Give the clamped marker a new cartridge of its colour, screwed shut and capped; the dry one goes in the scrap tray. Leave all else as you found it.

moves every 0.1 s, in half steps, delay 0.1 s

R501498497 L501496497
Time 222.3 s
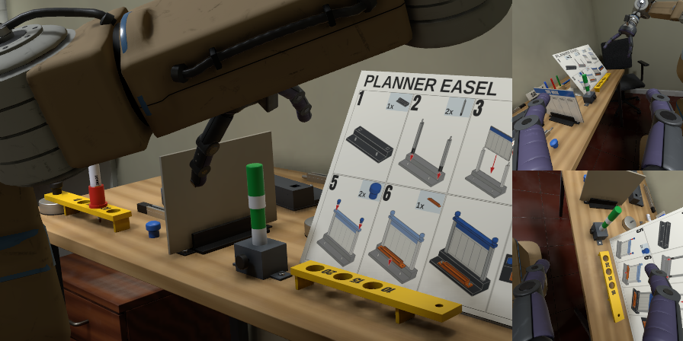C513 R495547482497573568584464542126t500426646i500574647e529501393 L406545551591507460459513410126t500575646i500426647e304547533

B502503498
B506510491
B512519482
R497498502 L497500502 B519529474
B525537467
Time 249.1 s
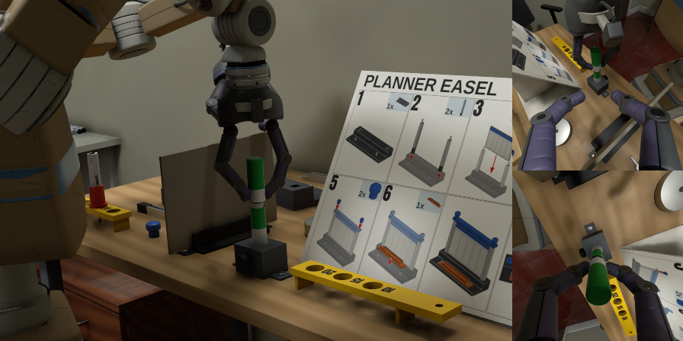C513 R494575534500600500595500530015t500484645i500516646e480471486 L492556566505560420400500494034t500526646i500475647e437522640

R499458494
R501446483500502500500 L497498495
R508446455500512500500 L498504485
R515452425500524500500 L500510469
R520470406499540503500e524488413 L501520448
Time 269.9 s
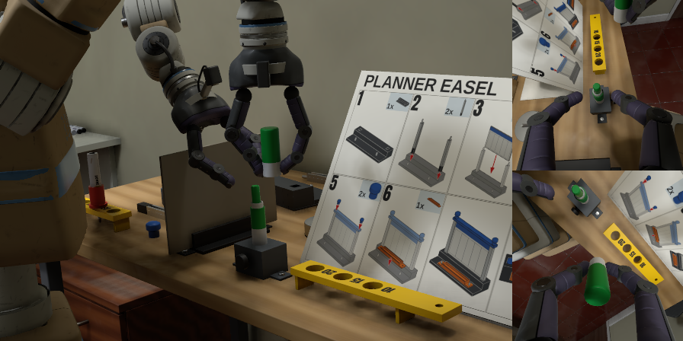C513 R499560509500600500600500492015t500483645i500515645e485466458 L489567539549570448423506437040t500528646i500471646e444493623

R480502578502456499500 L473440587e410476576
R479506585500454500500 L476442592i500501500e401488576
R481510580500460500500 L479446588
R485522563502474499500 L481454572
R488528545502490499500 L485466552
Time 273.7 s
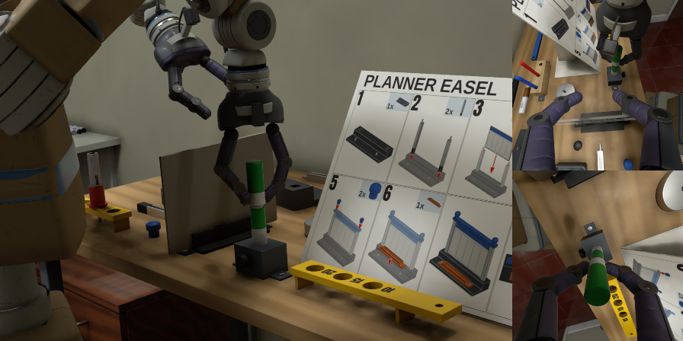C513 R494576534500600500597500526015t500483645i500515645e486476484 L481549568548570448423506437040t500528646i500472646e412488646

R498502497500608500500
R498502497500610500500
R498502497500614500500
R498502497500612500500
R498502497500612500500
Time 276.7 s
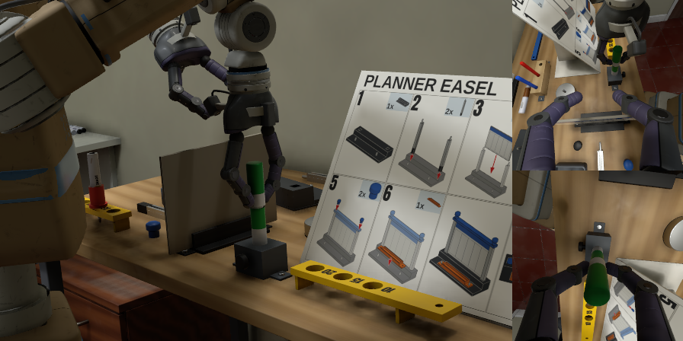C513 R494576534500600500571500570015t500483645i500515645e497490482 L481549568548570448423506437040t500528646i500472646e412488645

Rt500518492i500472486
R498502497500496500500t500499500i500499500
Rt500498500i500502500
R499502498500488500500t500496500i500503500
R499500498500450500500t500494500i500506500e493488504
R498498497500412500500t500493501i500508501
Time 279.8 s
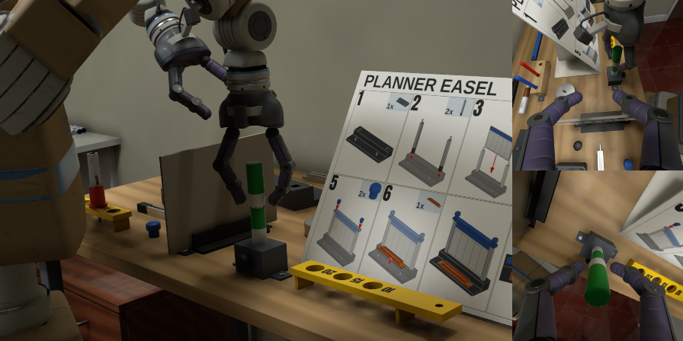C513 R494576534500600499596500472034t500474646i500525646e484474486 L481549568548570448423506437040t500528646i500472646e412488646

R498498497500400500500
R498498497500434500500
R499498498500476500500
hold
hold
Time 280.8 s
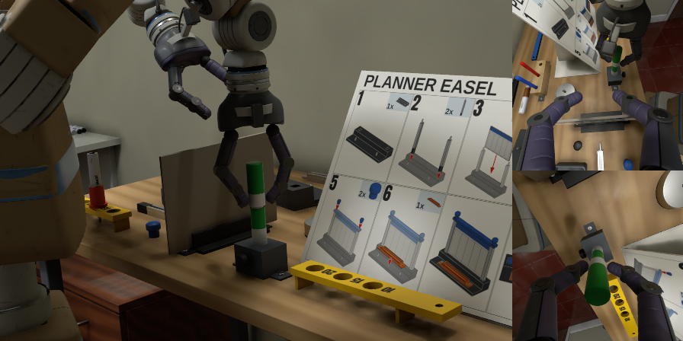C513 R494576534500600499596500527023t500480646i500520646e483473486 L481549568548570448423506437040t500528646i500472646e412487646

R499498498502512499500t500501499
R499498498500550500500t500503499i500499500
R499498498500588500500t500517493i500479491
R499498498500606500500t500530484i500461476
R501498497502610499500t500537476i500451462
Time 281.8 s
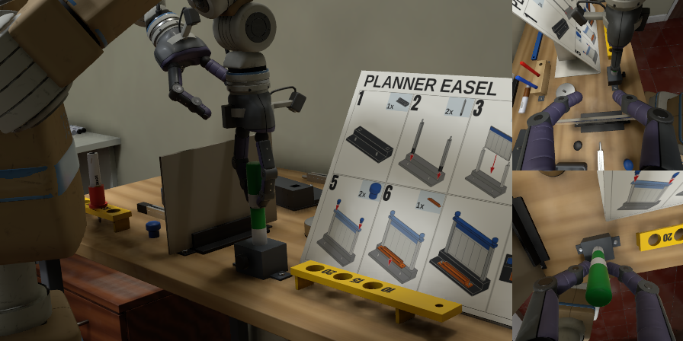C513 R493577534500600500535500406015t500485645i500517646e490480483 L481549568548570448423506437040t500528646i500472646e412487646

R498496497500610500500e511516498
R498496497500610500500
R498496497500612500500
R498498497500610500500
R498496497500610500500
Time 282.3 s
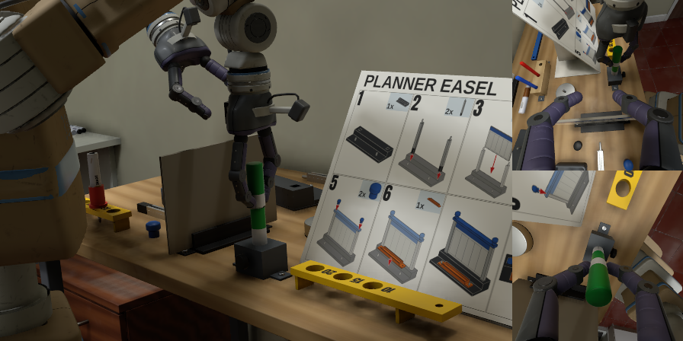C513 R494577534500600500438500422015t500485645i500517646e494485482 L481549568548570448423506437040t500528646i500472646e412487646

R498496497500610500500
R496498498500610500500e505512504
R496496498500610500500e498498504
R496496498500610500500e498498504
R496496498500610500500e499502503
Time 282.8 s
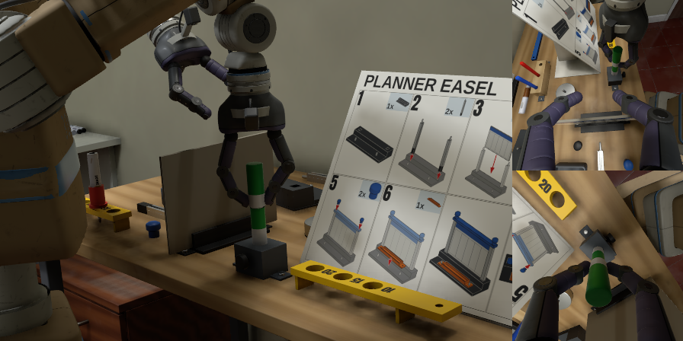C513 R494577534500600500401500513015t500485645i500517646e496489482 L481549567548570448423506437040t500528646i500472646e412487646

R496496498500610500500e501504502
R497496499500610500500e500500500
R497496499502608499500e501502502
R497496499502610499500e498498501
R497496499503612501500e500502500
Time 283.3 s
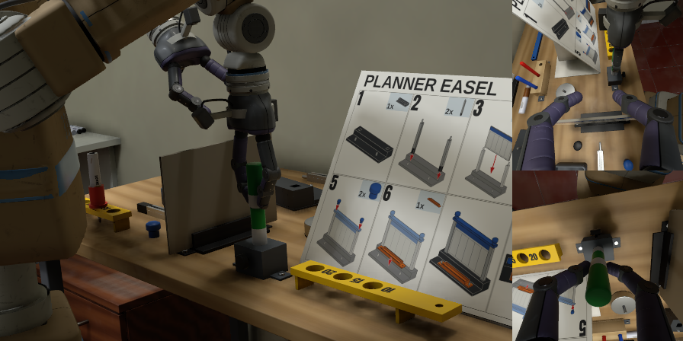C513 R494577533500600500459500591015t500485645i500517646e496489482 L481549567548570448423506437040t500528646i500472646e412487646

R497496499501610502500e498500501
R499496498500610500500e499502503
R500496500500610500500
R500498500502604499500
R499496498502566499500
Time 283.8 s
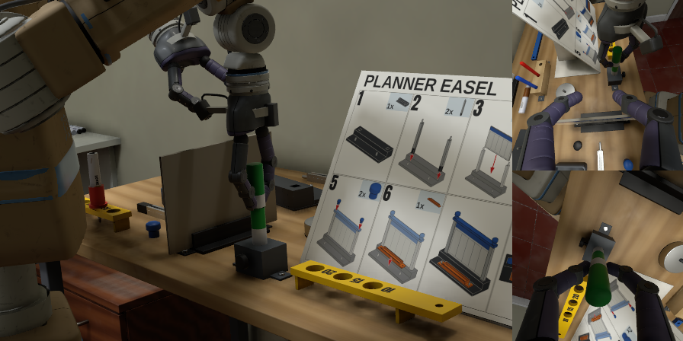C513 R493577533500600500557501582015t500485645i500517646e497490482 L481549568548570448423506437040t500528646i500472646e412488646

R499496498500524500500
hold
hold
R499496498502496499500t500519491i500471486
Rt500499500i500499500
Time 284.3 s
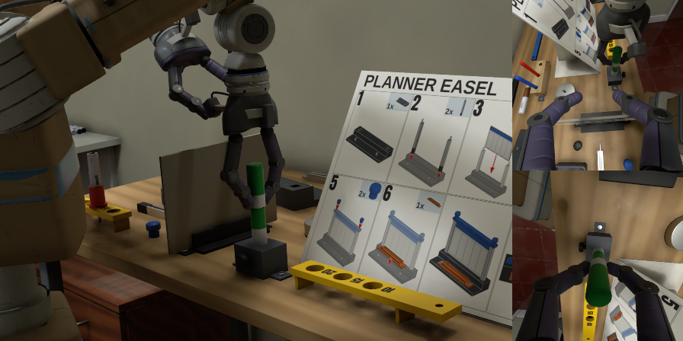C513 R493577533500600500572500570015t500485645i500517646e498492482 L481549568548570448423506437040t500528646i500472646e412488646

R499496498500494500500t500498500i500502500e497492502
R499498498500488500500t500497500i500504500
R499498498500454500500t500493500i500507500
R500498496500416500500t500492500i500507500
R498496497500400500500t500494500i500504500
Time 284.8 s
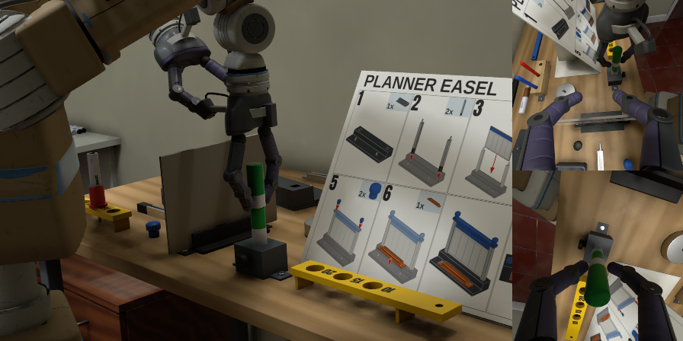C513 R493577534500600500552500585028t500478646i500522646e497490482 L481549568548570448423506437040t500528646i500472646e412487646

R498496497500396500500t500498500e488480503
R499498498500396500500
R499498498500396500500
R500498496500396500500
R498498497500396500500e486482504
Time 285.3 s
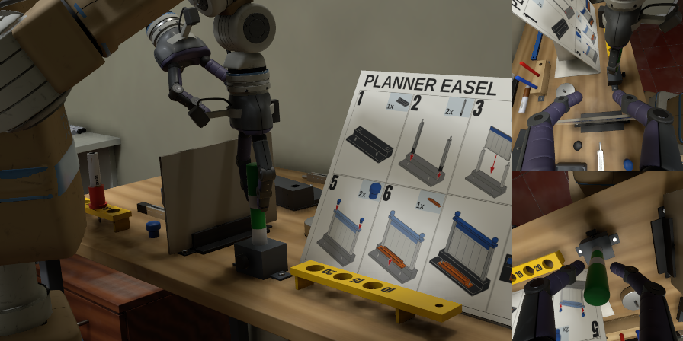C513 R494577534500600500458500591034t500474646i500525646e494486482 L481549568548570448423506437040t500528646i500472646e412487646

R498498497500396500500
R499496498500396500500
R499496498500396500500
R499498498500396500500e483482506
R498498497500394500500
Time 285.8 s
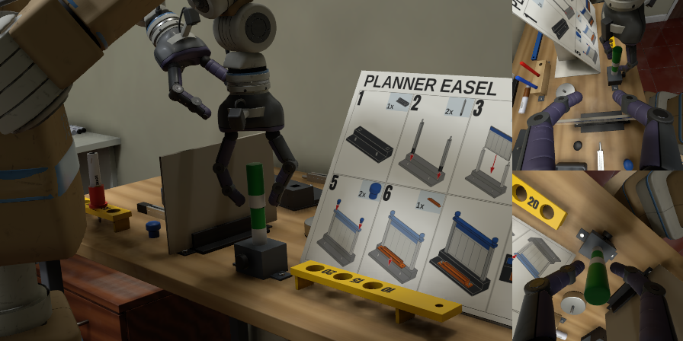C513 R493577534500600500401500517034t500474646i500525646e491481483 L481549568548570448423506437040t500528646i500472646e412488646

R498498497500394500500
R499498498500398500500
R501496497500396500500e482484509
R498496497502394499500
R498498497502396499500e492494502
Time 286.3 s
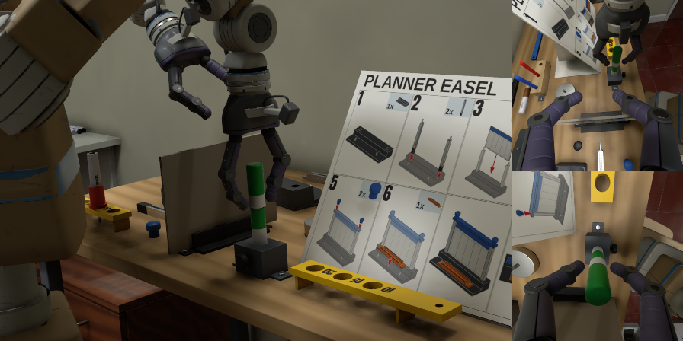C513 R494577534500600499431499428034t500474646i500525646e486476485 L481549568548570448423506437040t500528646i500472646e412488646

R499498498500394500500
R501498497500396500500e501502502
R499496498500396500500
R498498497500396500500e505506501
R498498497500396500500
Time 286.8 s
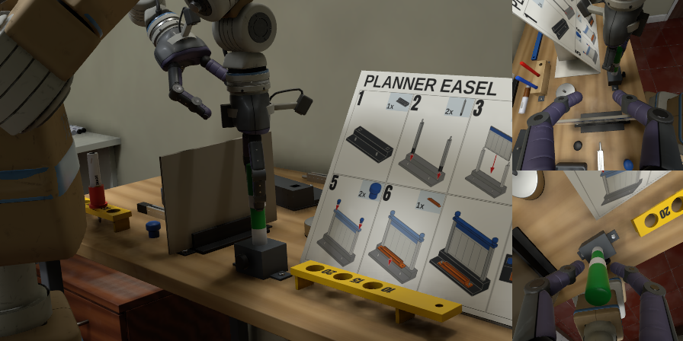C513 R494577534500600500521499402034t500474646i500525646e484474486 L481549568548570448423506437040t500528646i500472646e412488646

R499498498500402500500e504504500
R499498498500440500500
R499498498500478500500
hold
hold
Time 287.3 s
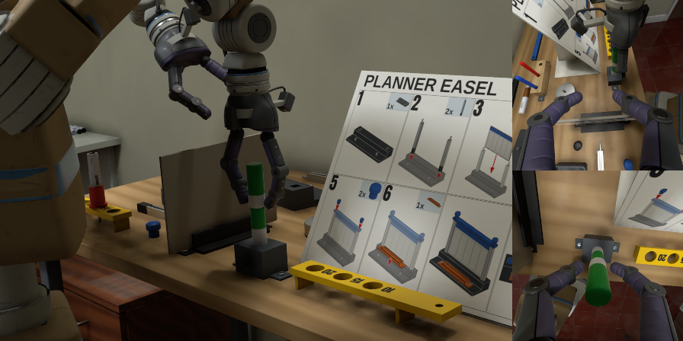C513 R494577534500600499570500429034t500474646i500525646e484475486 L481549568548570448423506437040t500528646i500472646e412488646

Rt500505500i500496500
R500498496500504500500
R500498496500506500500
R498498497500506500500t500505500i500496500
Ri500496500
R499496498500512500500t500504500
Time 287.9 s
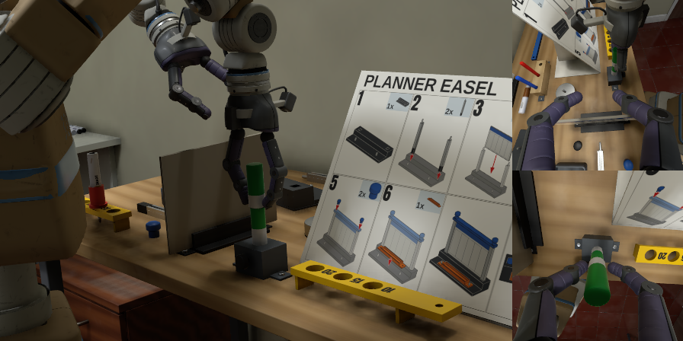C513 R494577533500600499568499427025t500480646i500521646e485475485 L481549568548570448423506437040t500528646i500472646e412488646

R499498498502548499500t500499500i500496500
R499498498502586499500t500501500i500499500
R500498496500602500500t500515494i500480492
R498498497501608502500t500529485i500462478
R499498498500608500500t500537476i500452464
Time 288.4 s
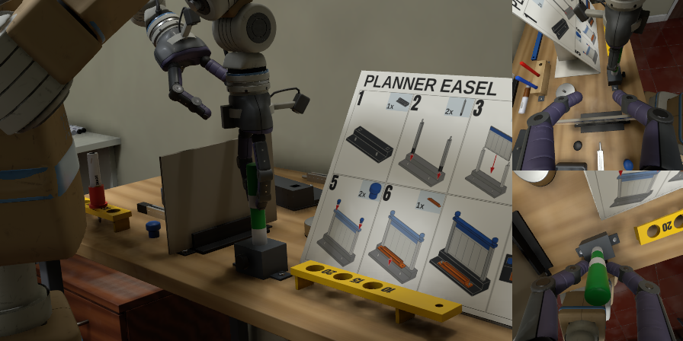C513 R494577533500600500521500402019t500482646i500517646e488478484 L481549568548570448423506437040t500528646i500472646e412488646

R498498497500606500500t500536477i500453465e513516499
R498496497500606500500
R498496497500608500500
R498496497500606500500
R498496497500608500500
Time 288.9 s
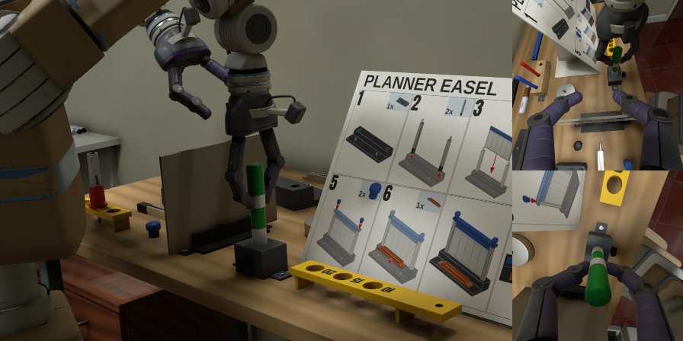C513 R494577534500600500429500430015t500484645i500516645e492483483 L481549568548570448423506437040t500528646i500472646e412487646

R498498497500606500500
R498496497499608498500e508516502
R498496497499606498500
R499498498502606499500
R499496498502606499500e507514500
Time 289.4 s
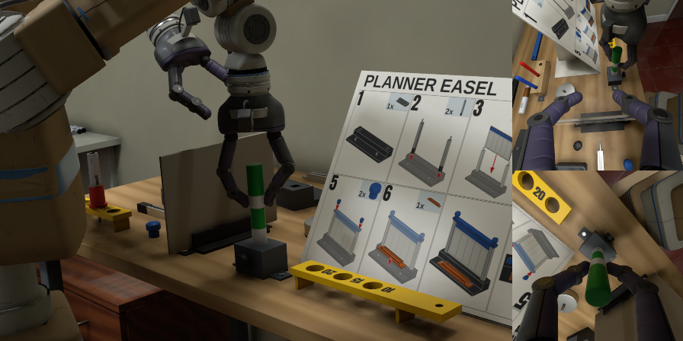C513 R494577533500600499402500522015t500484645i500516645e496488482 L481549568548570448423506437040t500528646i500472646e412487646

R498496497500606500500e499500503
R499496498500608500500e498498504
R499496498500608500500e497496502
R499496498500608500500
R499496498500600500500e498498501
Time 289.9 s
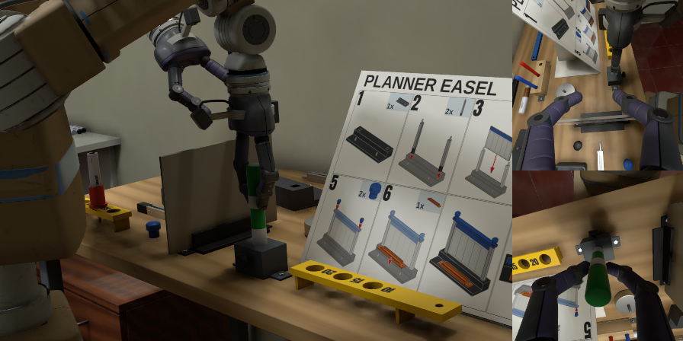C513 R494577533500600500466500594015t500484645i500516645e496489482 L481549568548570448423506437040t500528646i500472646e412488646

R499498498500562500500
R498496497500524500500
hold
hold
R499496498499526498500
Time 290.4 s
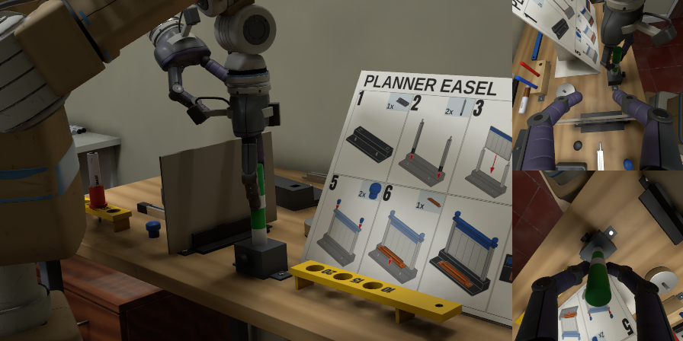C513 R493577534499600500513500599015t500484645i500516645e496489482 L481549568548570448423506437040t500528646i500472646e412488646

R499496498499550498500
R499496498500538500500
hold
hold
R499496498502526499500e500500500
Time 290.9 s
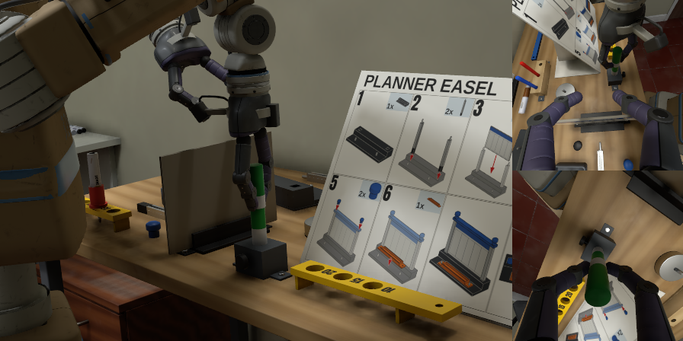C513 R493577534500600500537500593015t500484645i500516645e497490482 L481549568548570448423506437040t500528646i500472646e412488646

R499496498502550499500
R501496497500540500500
hold
Rt500535479i500453464
hold
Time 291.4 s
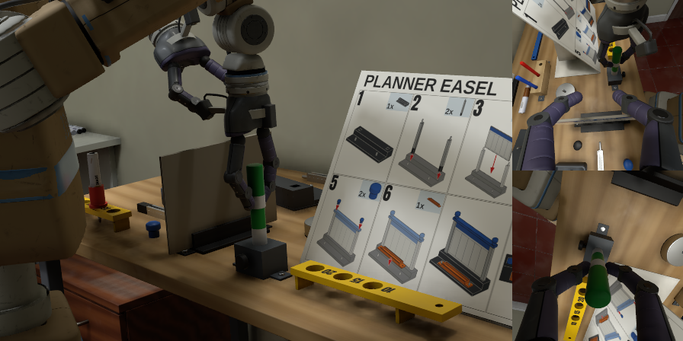C513 R493577534500600500558500582015t500484645i500516645e497491482 L481549568548570447423506437040t500528646i500472646e412488646

Rt500527486i500461476
R501494495t500510496i500485494
Rt500499500i500501500
R501492495t500497500i500503500e494490501
R501486495t500496500i500504500e491482501
R500476496t500485500i500515500e487474498
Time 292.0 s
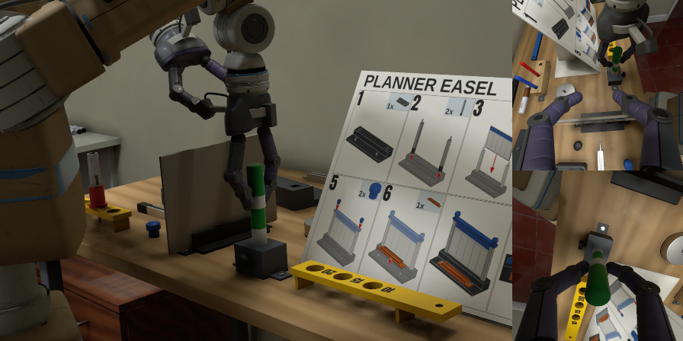C513 R493577534500600500558500581021t500481645i500519646e497490482 L482549568548570448423506437040t500528646i500472646e412488645

R498464497t500484500i500515500e485472498
R497446499t500489500i500511500
R497428495t500497500i500504500
R485422479e471444475
R474426465e470442462
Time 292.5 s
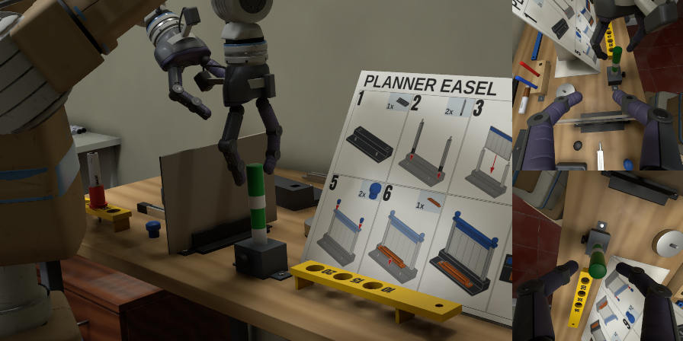C513 R493565533500600500558500581050t500466645i500533646e493481480 L481549568548570447423506437040t500528646i500472646e412488646

R471442459
R475464466
R486482481
R495492491
hold
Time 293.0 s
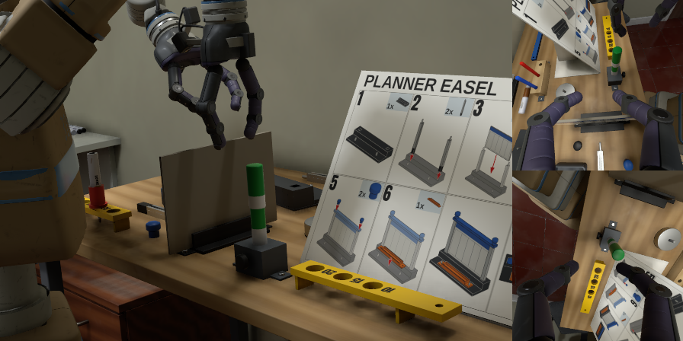C513 R488552526500600500558499581050t500466646i500533646e488472471 L481549567548570448423506437040t500528646i500472646e412488646

hold
hold
hold
hold
hold
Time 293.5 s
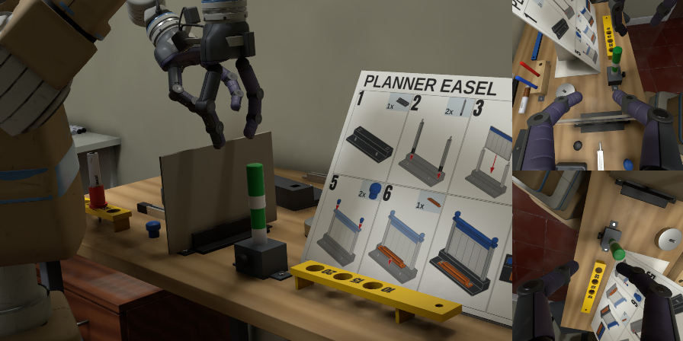C513 R488552526500600500558500581050t500466646i500533646e488472471 L481549568548570448423506437040t500528646i500472646e412488646

hold
hold
hold
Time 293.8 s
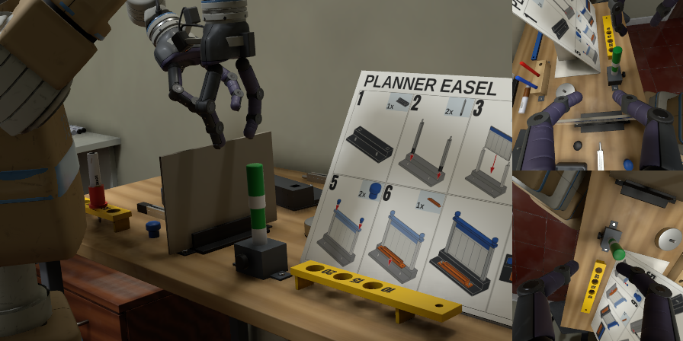C513 R488552526500600500558500581050t500466646i500533646e488472471 L481549568548570448423506437040t500528646i500472646e412488646

hold
R498498497
done
